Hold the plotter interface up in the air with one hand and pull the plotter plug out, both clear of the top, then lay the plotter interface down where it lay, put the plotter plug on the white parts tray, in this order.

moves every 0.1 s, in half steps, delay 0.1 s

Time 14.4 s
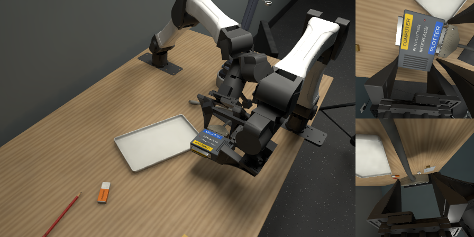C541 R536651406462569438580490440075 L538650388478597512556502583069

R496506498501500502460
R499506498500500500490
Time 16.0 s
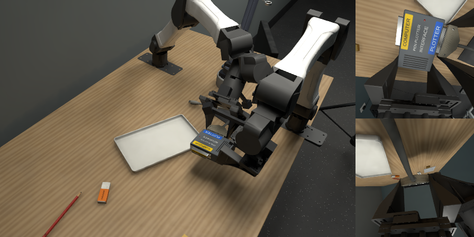C541 R538651407465570438581490442061 L538650386477597511554504584069

R629570659567456480500 L368362275417452580500
R636570666569450481500 L367358276414458583500
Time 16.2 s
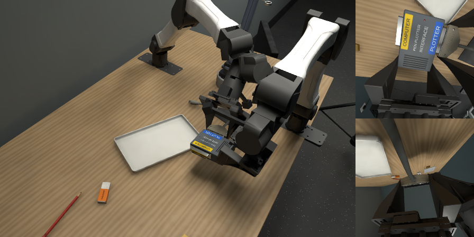C541 R538651407465571438581489442061 L538650386477597510554504584069

R632570664569454481500 L367354269415452584500
R626570658567460480500 L372352270419446584500
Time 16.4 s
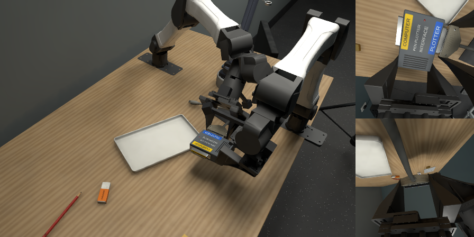C541 R538652408466571439582490443061 L537650385476597508554506584069

R576542605541474488500 L424380368449472553500
R527518552523486491500 L460432460476498524500
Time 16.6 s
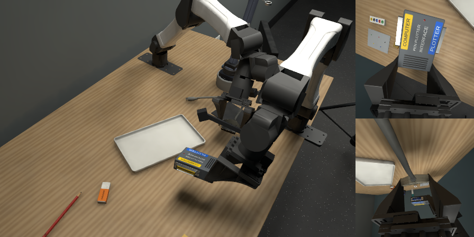C541 R549657419476582448587495452061 L528643367459590484538533586069

L477458484
R483496504506504498500 L484468487492498513500
